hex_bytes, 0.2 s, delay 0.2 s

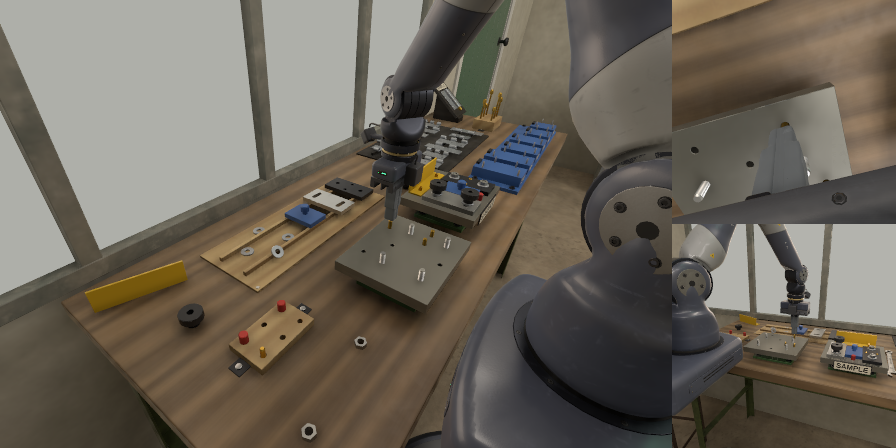R 118 353 590, 0 100 0, 59 1 81, 0. Base. Camera 438, 1 54 84, 100 -2 0

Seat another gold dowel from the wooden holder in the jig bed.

80580186B800800800FEF800800800
